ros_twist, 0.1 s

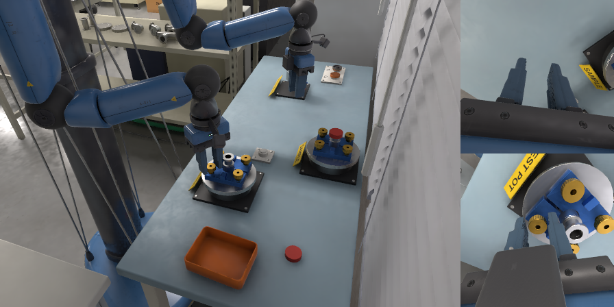R 352 -85 91, 0 0 -100, 60 80 0, 31. L 479 287 129, 0 0 -100, 64 -77 0, 31. Base. Camera 654 -668 643, -31 72 -62, 93 36 -4

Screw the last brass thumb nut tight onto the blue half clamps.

right_twist: {linear: {x: 0.000, y: 0.000, z: 0.000}, angular: {x: 0.00, y: 0.00, z: 0.00}}
right_gripper: {position: 0.000}
left_twist: {linear: {x: 0.000, y: 0.000, z: 0.000}, angular: {x: 0.00, y: 0.00, z: 0.00}}
left_gripper: {position: 0.031}
cmd_vel: {linear: {x: 0.000, y: 0.000}, angular: {z: 0.00}}
